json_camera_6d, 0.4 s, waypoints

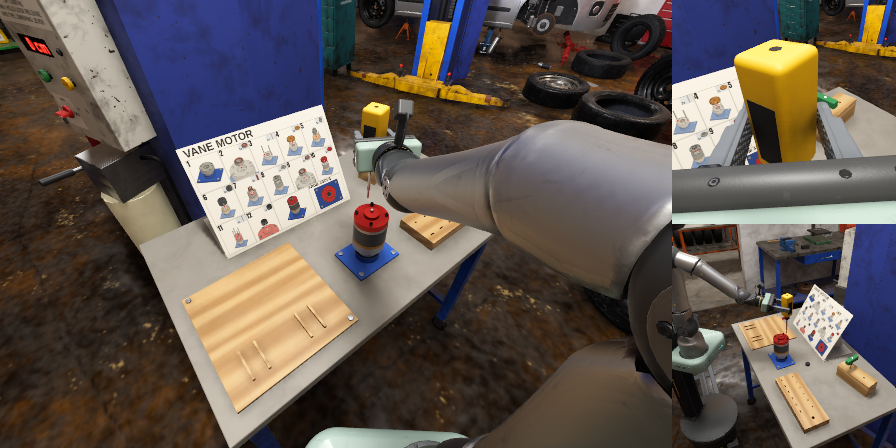R 76 -178 618, -13 -56 82, 99 -9 10, 55. Base. Head 2 45. Camera 645, 0 -70 -71
{"arm": {"position": [0.076, -0.178, 0.618], "rotation": [-0.020, -0.826, -0.563, 0.991, -0.092, 0.099], "gripper": 0.055}, "base": [0.000, 0.000, 0.000], "head": [0.038, 0.788]}

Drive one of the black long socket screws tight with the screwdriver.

{"arm": {"position": [0.074, -0.171, 0.624], "rotation": [-0.020, -0.825, -0.564, 0.991, -0.092, 0.099], "gripper": 0.045}, "base": [0.000, 0.000, 0.000], "head": [0.035, 0.789]}
